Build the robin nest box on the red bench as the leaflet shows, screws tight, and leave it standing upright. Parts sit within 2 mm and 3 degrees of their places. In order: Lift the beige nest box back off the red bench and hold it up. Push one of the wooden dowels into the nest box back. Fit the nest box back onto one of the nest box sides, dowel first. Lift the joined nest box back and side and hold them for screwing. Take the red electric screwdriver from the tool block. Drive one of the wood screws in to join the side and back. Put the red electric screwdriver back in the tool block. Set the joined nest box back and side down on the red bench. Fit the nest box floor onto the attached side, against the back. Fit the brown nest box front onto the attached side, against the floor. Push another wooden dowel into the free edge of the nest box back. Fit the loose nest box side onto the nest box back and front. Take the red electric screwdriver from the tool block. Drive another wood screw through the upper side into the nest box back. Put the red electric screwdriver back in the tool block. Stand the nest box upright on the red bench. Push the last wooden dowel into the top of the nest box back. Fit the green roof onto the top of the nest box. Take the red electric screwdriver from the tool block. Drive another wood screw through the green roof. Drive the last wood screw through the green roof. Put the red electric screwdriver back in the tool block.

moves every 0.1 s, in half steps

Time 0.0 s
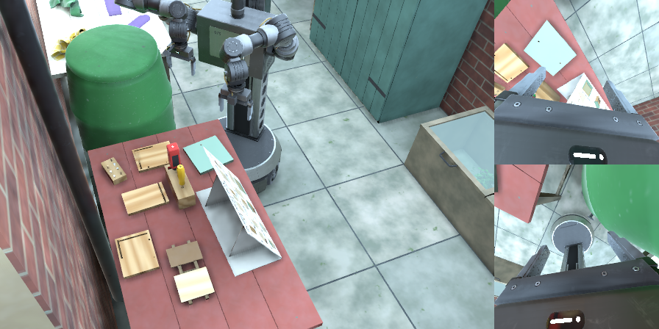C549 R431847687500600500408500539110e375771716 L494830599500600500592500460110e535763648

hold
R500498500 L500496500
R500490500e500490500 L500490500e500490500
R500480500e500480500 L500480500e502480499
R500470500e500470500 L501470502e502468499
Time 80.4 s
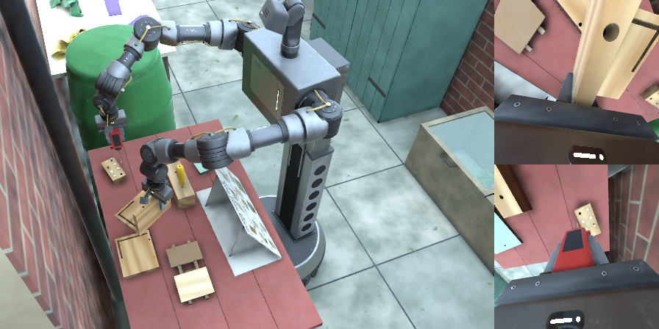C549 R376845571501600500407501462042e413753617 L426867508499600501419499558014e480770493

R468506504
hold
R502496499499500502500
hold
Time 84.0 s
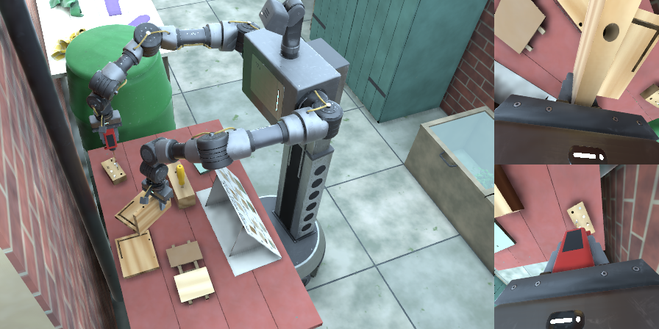C549 R372845572500600499407500463042e413757615 L427867508499600501419499558014e480770493

R502460501
R500472500
R502486501
hold
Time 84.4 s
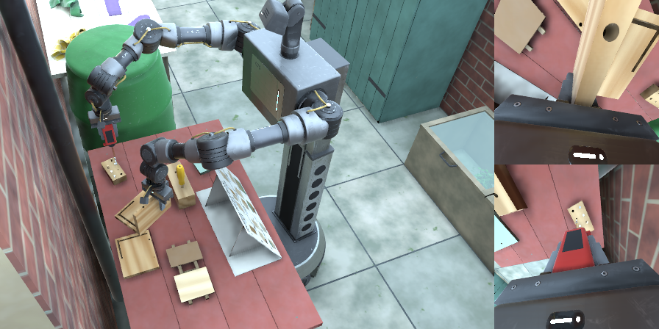C549 R372840572500600500407500463042e413753616 L427867508499600501419499558014e480770493

hold
hold
R517488496489498495500 L510482501511498505500
R538478489476496490500 L522462502524496510500
R567460482457492483500 L539432502545494518500
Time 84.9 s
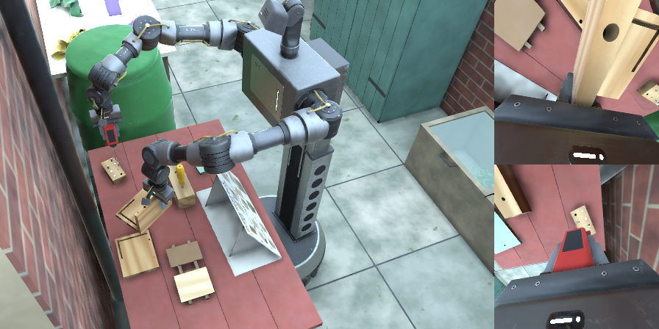C549 R375839571503600492408500462042e411752622 L428864509497600508418493557014e484768485

R591444476440490478500e482506663 L550408505560494524500
R606432474428488473500e492528676 L559388505571492529500
R612426473425486470500e504548666 L561380505574490532500
R612424475423486470500e518566645 L561378503574490532500
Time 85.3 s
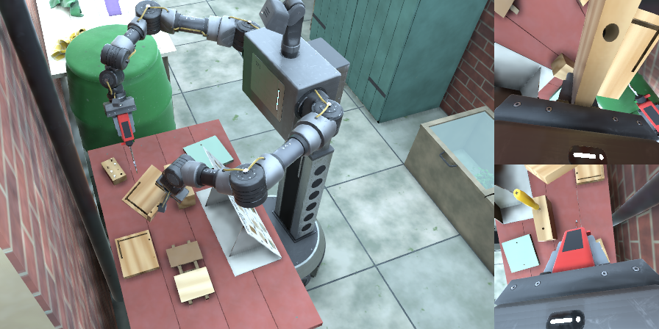C549 R394827565521585452411496455042e409757654 L439845510478584549420455541014e510768454

R609422477423486470500e522580630 L560376499574492534500
R609420479423486470500e528582608 L561374497574492534500
R608422483425488470500e531582587 L561376495573492536500e647560451
R607422485425488470500e532584566 L562376493571492537500
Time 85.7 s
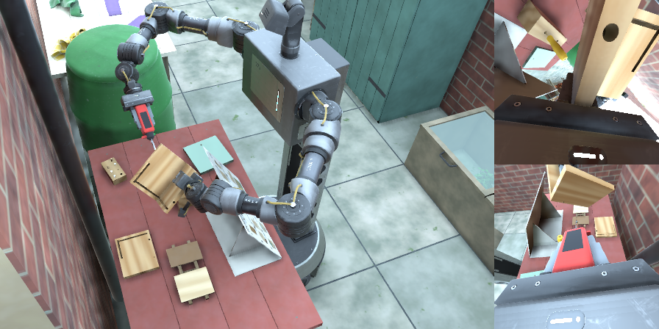C549 R416813561540545420414490451042e415772676 L450821510459544580433426506014e542779438

R599422486428488473500 L560378493567492536500
R578440493443490479500 L550406492553494528500
R552456497458492485500 L535432493538496522500
R525476500477496492500 L517464496520498511500
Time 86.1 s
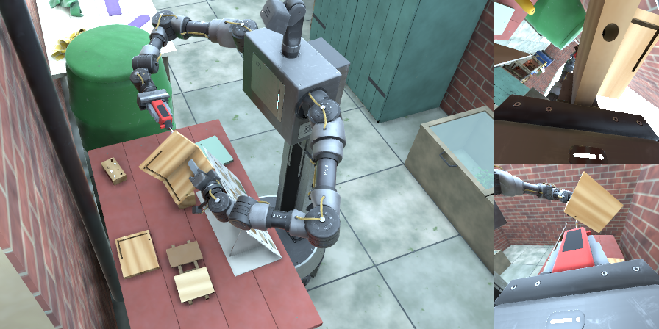C549 R432800558550505413415483450042e419785681 L460801508450504587449418474014e561787437

hold
L500496500501500502500
L502496501501500502500
hold
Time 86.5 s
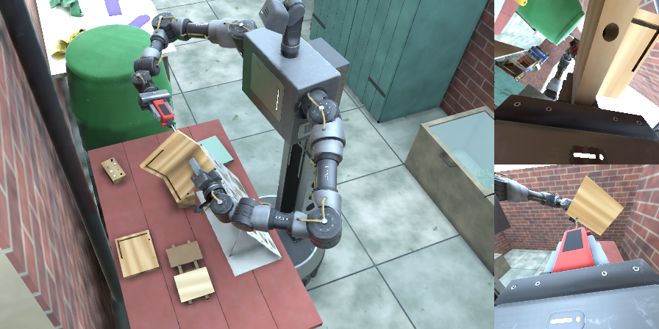C549 R432799559550501414415482450042e419787682 L461800508450500587451418471014e562788437

L502498501
hold
R502498499
R506498491
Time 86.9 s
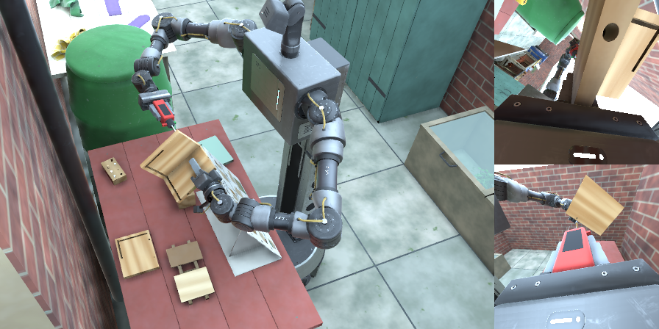C549 R433799558550501414415482450042e419787681 L461800508450500587450418471014e562788437

R512496485499500498500
R514494479
R514494479
R510496486
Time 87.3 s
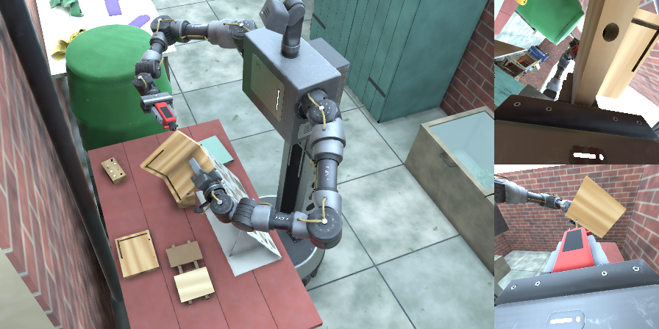C549 R435799554550500414415483450042e418788678 L461800508450500587450418471014e562788437

hold
hold
hold
hold
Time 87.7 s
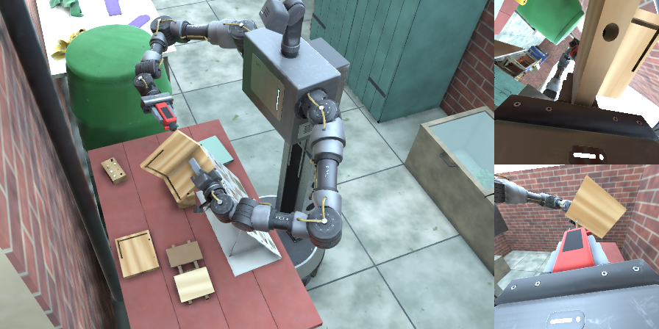C549 R435799554550500414415483450042e418788678 L461800508450500587450418471014e562788437

hold
hold
R502498499499500502500
R503498497
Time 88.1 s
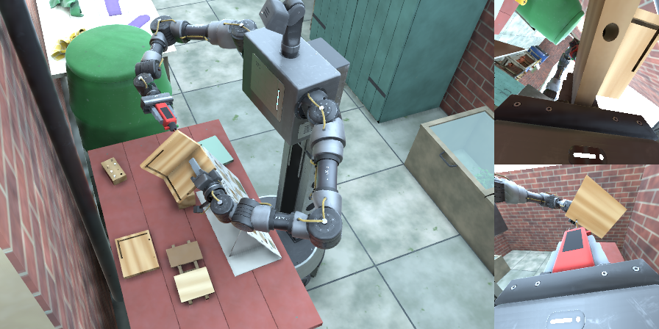C549 R435799554550500414415482451042e418788678 L461800508450500587450418471014e562788437

R503498495
R504500493
R506500491
R506498491
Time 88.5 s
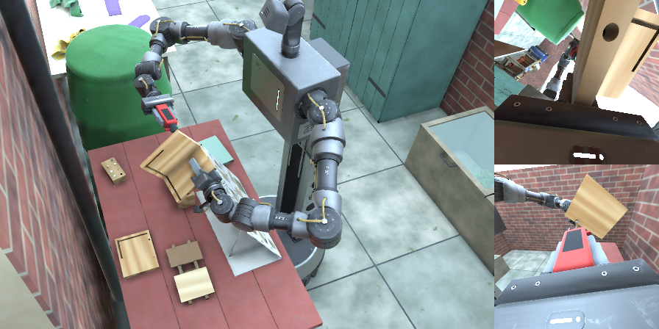C549 R436799552550500414415482450042e417788676 L461800508450500587450418471014e562788437

R506498493
hold
R502498499
hold
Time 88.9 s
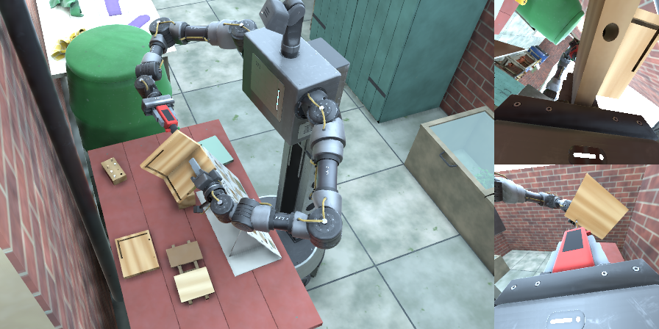C549 R437799551550500414415482450042e417789675 L461800508450500587450418471014e562788437

R502498501
hold
hold
hold
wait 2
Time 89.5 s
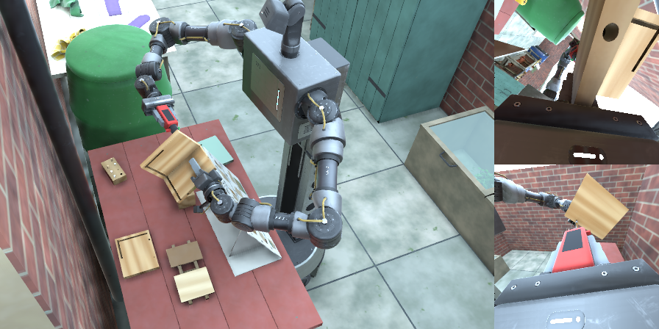C549 R437799551550500414415482450042e417789675 L461800508450500587450418471014e562788437

hold
R505498495498500499500
R509498490
R509496488
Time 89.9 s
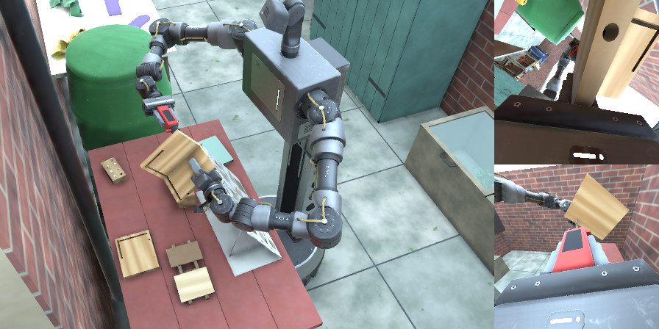C549 R437799550550499414415482451042e417789674 L461800508450500587450418471014e562788437

R507496487
hold
R505498495
hold
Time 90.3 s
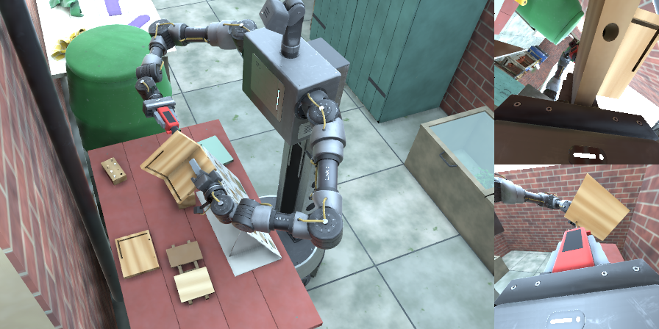C549 R438799549550500414415482451042e417790673 L461800507450499586451418471014e562788437

hold
hold
R506496491
R510496486
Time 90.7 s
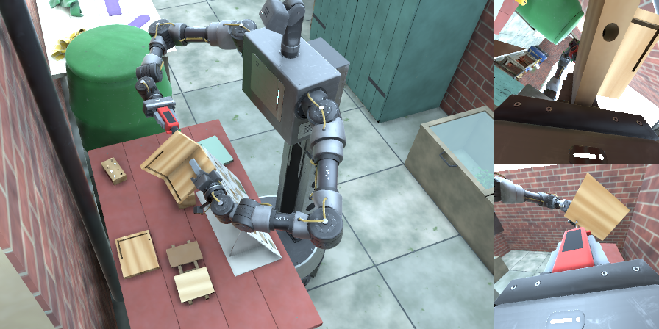C549 R438799549550500413415482451042e417790673 L461800507450499586450418471014e562788437

R513496483
R515496481
R515496481
R517496482
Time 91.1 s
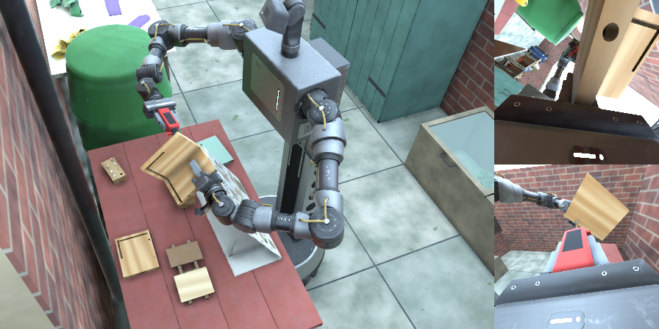C549 R438799547550500413415482451042e416790672 L462800506449499586451418470014e563788437

R518496480
R518496480
R518496480
R518496478
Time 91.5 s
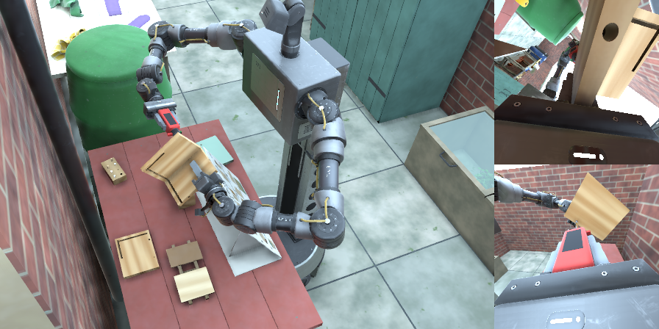C549 R439799546550500413415482451042e416790671 L462800505449499586450418470014e564788437

R518494478
R518494478
R520494478
R520496478
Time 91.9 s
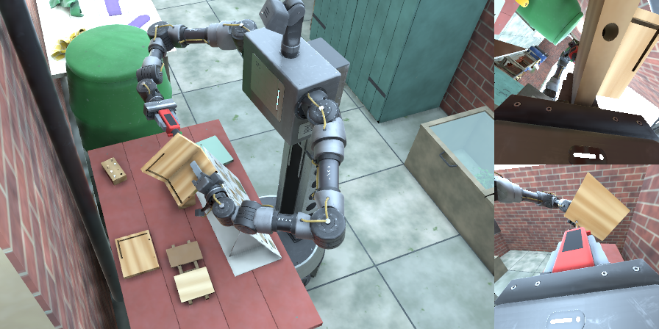C549 R439799546550500413415481451042e416790670 L462800505449499586450418470014e564788436

R520496478
hold
R518494478
R521494476
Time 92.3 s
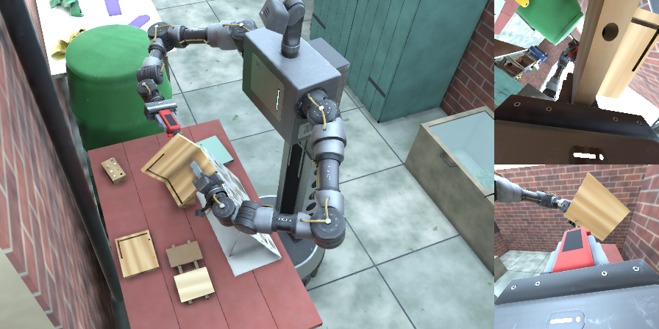C549 R439799545550500413415481451042e416791670 L462800504449499586450419470014e564788436

hold
hold
R520496478
R521496476
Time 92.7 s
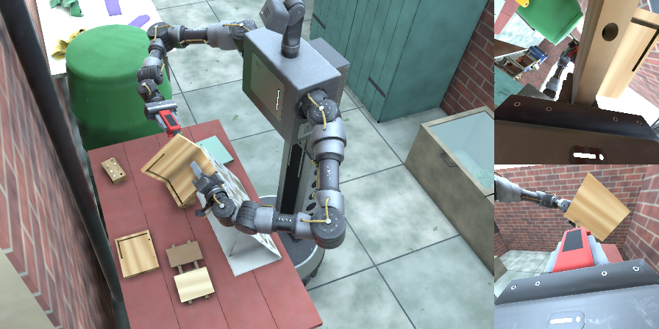C549 R440799545550500413415481451042e416791670 L462800504449499586450419470014e564788436

hold
hold
R521494476
hold
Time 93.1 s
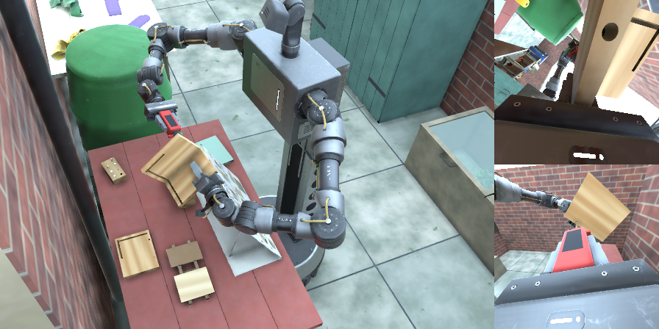C549 R440799544550500413415481451042e416791669 L462800504449499586450419470014e564788436

R521494476
hold
hold
R521496476
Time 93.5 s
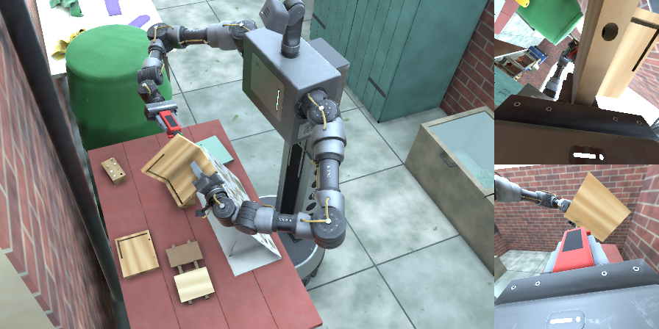C549 R440799544550500413415481451042e415791669 L462800504449499586450419470014e564788436

hold
hold
R521494476
hold
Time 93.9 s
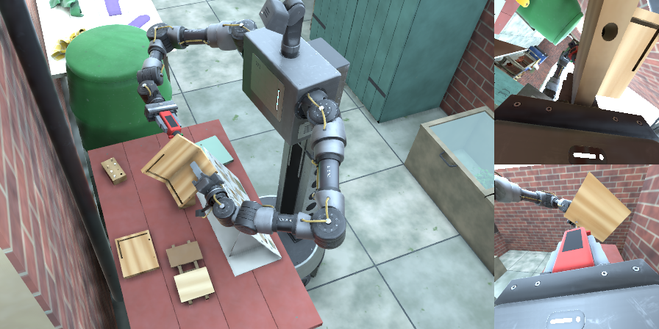C549 R440799543550500413415481451042e415791669 L462800504449499586450419470014e564788436

hold
R521494476
hold
R521496476
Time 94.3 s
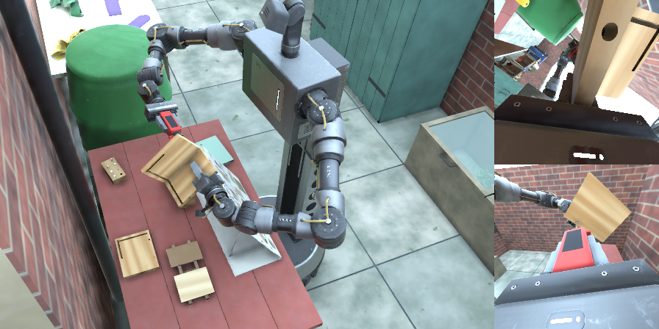C549 R440799543550501413415481451042e415791668 L462800504449499586450419470014e564788436

hold
hold
R521494476
hold
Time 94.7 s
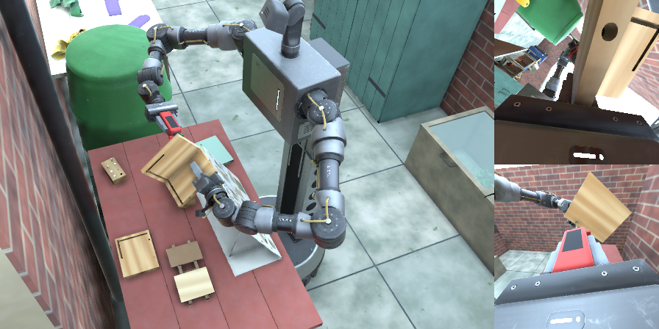C549 R440799543550500413415481451042e415791668 L462800504449499586450419470014e564788436

hold
hold
R523496477
hold
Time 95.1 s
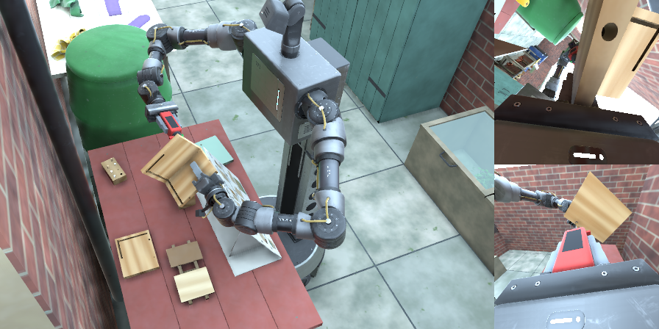C549 R441799543550500413415481451042e415791668 L462800504449499586450419470014e564788436

hold
R521494476
hold
hold
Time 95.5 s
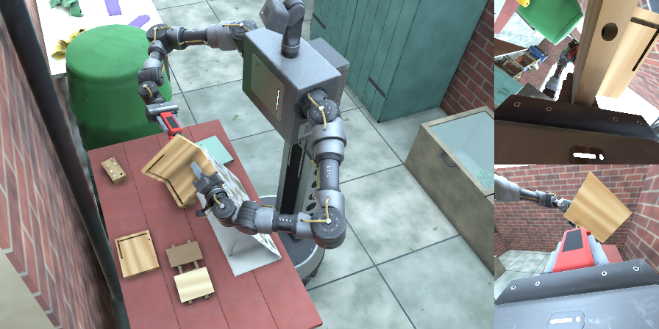C549 R441799542550500413415480451042e415791667 L462800504449499586450419470014e564788436

R521496476
hold
hold
R521494476
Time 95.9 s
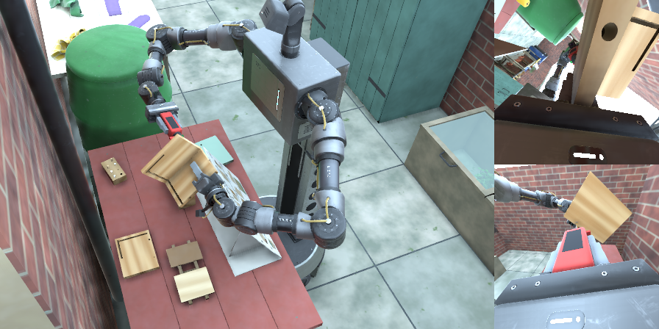C549 R441799542550500413415480451042e415791667 L462800504449499586449419469015e564788436

hold
R523494477
hold
hold
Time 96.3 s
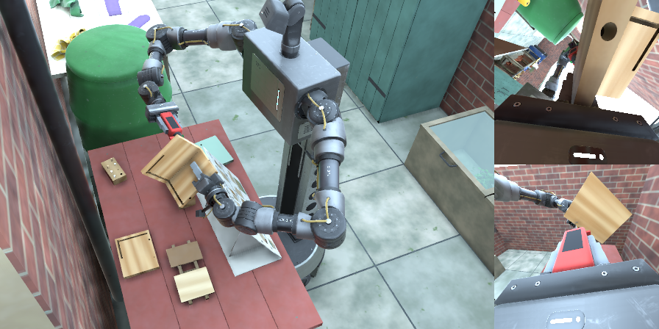C549 R441799542550501413415480451042e415791667 L462800504449499586449420469014e565788436

R521496476
hold
hold
hold
R512494495
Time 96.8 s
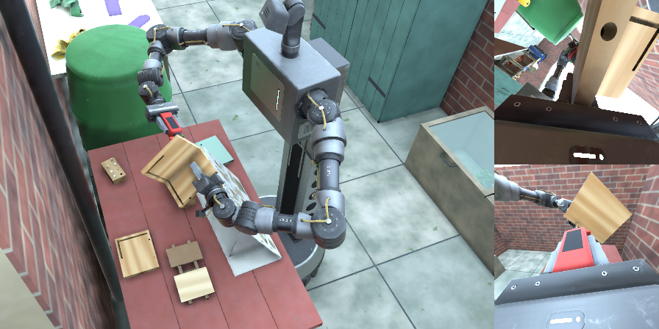C549 R441799542550500413415480451042e415791667 L462800504449499586449420469014e565788436

R502494515
R493496525
R489498528
R484498531
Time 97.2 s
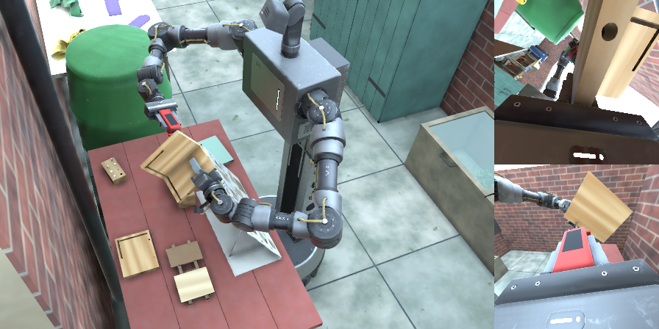C549 R439799546550500414415482451042e416791671 L461799508450499587451418471014e562788437

R481496532
R487498528
R491498518
R496498509
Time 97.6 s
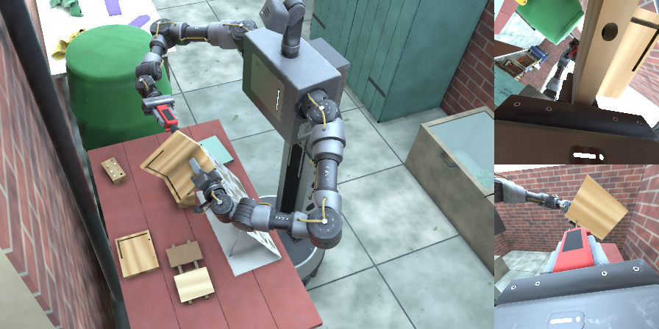C549 R436799552550499414415482451042e418790676 L461800508450500587450418471014e562788437

R499498504
hold
hold
hold
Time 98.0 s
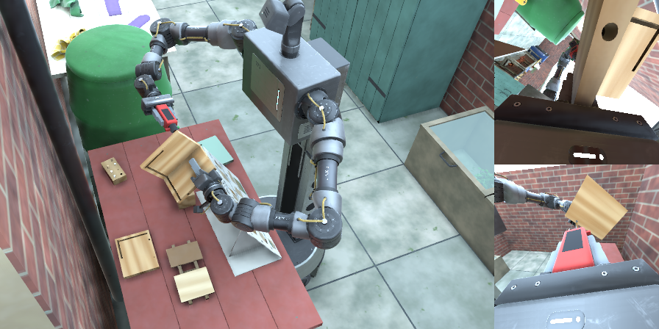C549 R436799552550499414415482451042e418790676 L461800508450500587450418471014e562788437

R500500500513502505500
R500502500530504512500
R499504502552508522500
R499506504569510528500e473390470
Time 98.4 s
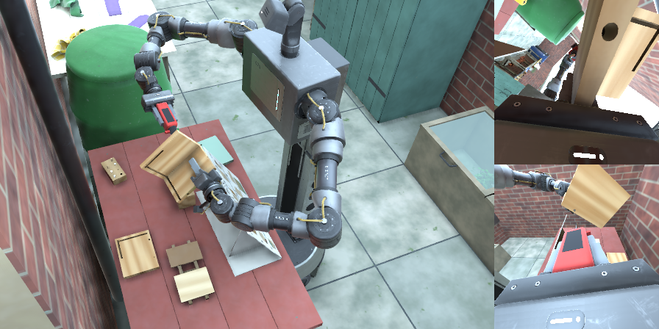C549 R436800552546526415415486450042e416782676 L461800508450500587450418471014e562788437

R496506507580512533500
R494504509584514534500
R493502513584514534500e483352384
R492504514583514532500e498350363
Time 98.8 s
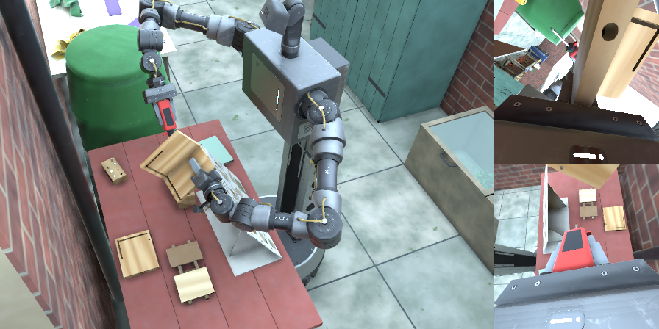C549 R434801554527577442412495452042e411755660 L461800508450500587450418471014e562789437

R494518517575512530500e512376358
R497542520565512527500e518418366
R501580521552508522500e516462384
R503612519540506514500e511494402
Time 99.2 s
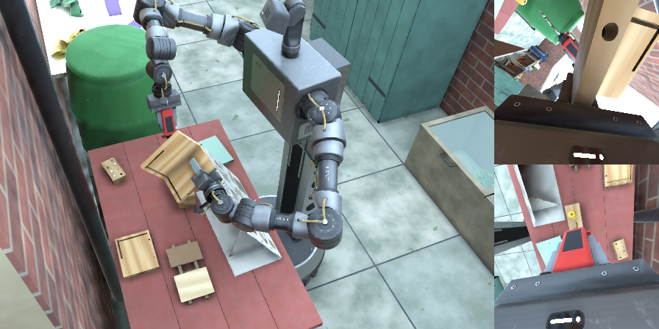C549 R434813558508597479410498457042e413737634 L461800508450499587451418471014e562789437

R507630522534506511500e505526408
R507626522530506512500e501548416
R506600516522504510500e501550434
R506570510515502506500e507526450
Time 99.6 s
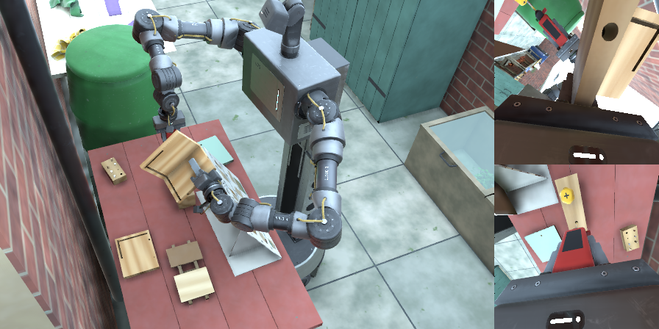C549 R434836561501600497408500460042e414745618 L461800508450500587450418471014e562788437

R505534505
hold
R503498503500500500500
hold
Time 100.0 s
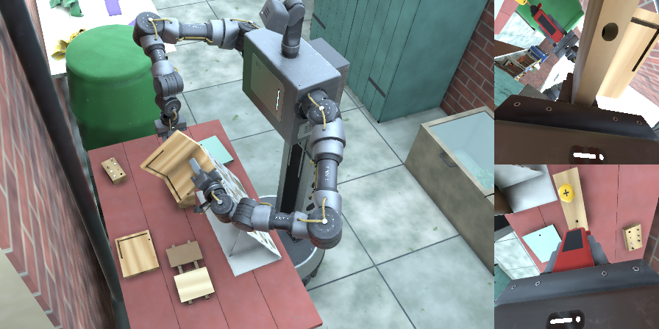C549 R435839562500600499408500460042e415746614 L461800508450500587450418471014e562789437

hold
R500506500
R499516502500498500500
R499522502
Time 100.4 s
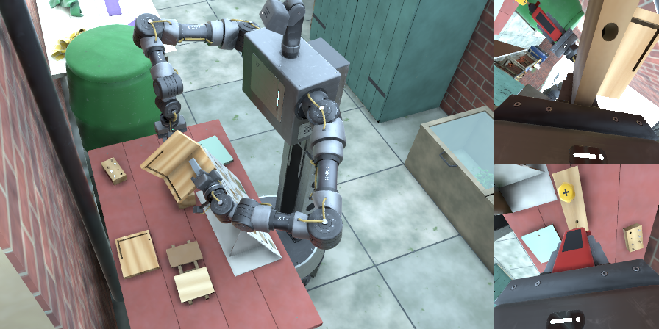C549 R435842562500600500408500460042e414747614 L461800508450499587450418471014e562789437

R499520502
R499512502
R501506502
R502506501
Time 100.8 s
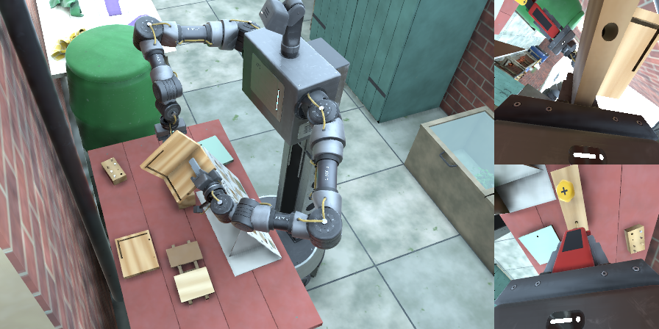C549 R434845562500600500409500460042e414750614 L461800508450500587450418471014e562789437

R502508501
R500510500
R500510500
R502508501
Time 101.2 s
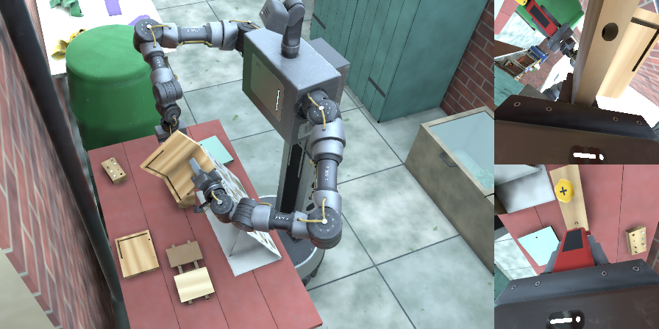C549 R434847562500600500409500460042e414752613 L461800508450500587450418471014e562789437

R502504501
hold
hold
hold
R501508502
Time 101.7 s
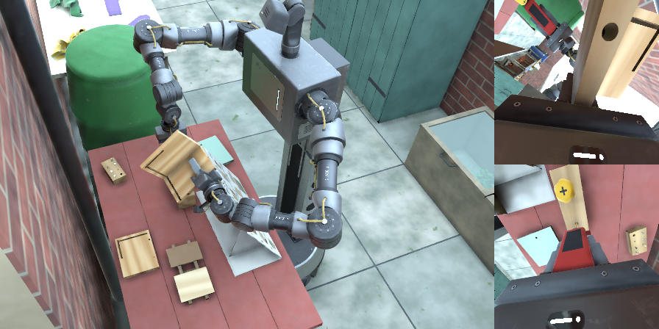C549 R434848562500600500409500460042e414752613 L461800508450500587450418471014e562789437

R501522502
R500540500
R500548500
R499544502
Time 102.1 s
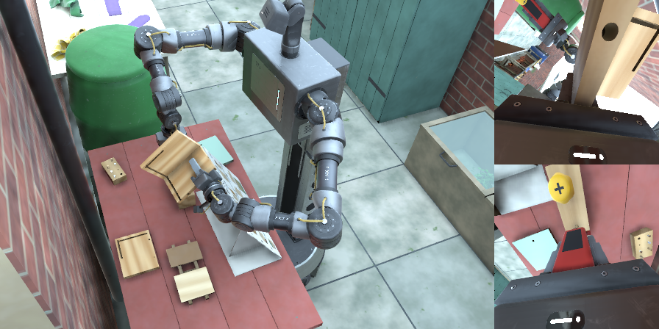C549 R434857562500600500408500460042e413758612 L461800508450500587450418471014e562789437

R499534502500500500500e503520490
R502520501
R502512501500500500528
R502504501
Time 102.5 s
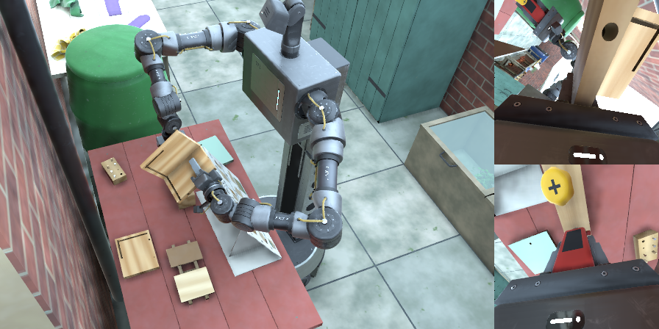C549 R434861562500600500409500460042e413761611 L461800508450500587450418471014e562788437

hold
hold
hold
hold
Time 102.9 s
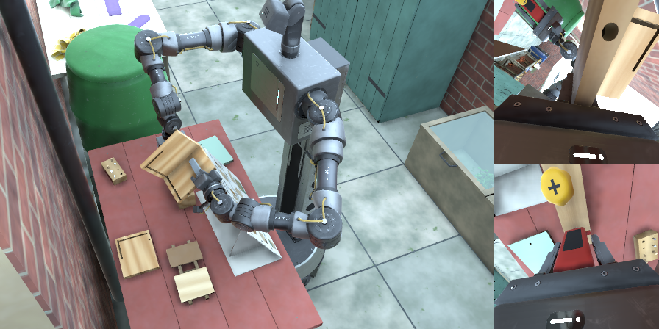C549 R434861562500600500409500460062e413762611 L461800508450500587450418471014e562788437

hold
hold
hold
hold
R500486500
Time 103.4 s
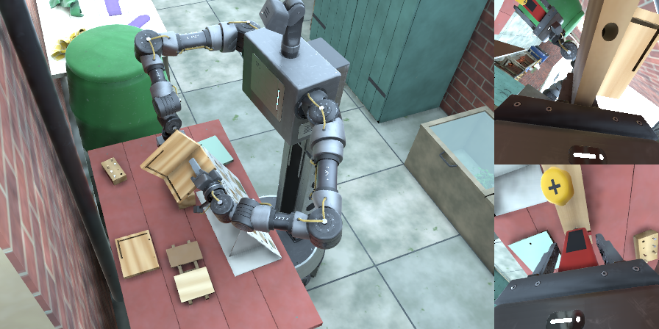C549 R434861562500600500409500460070e413761611 L461800508450500587450418471014e562788437

R500470500
R500446500
R501428502
R501418502
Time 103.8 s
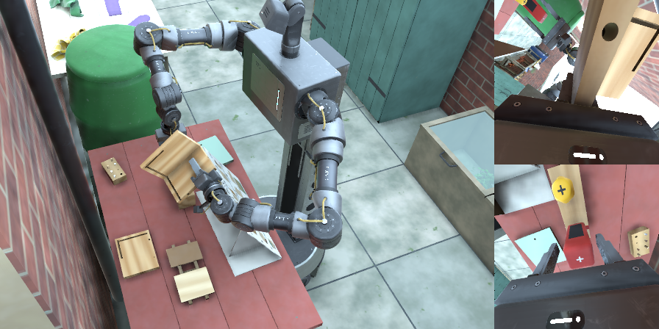C549 R434849562500600499409500460070e413755613 L461800508450499587450418471014e562788437

R502420501
R500436500
R499454504e506464510
R497470520e500472523
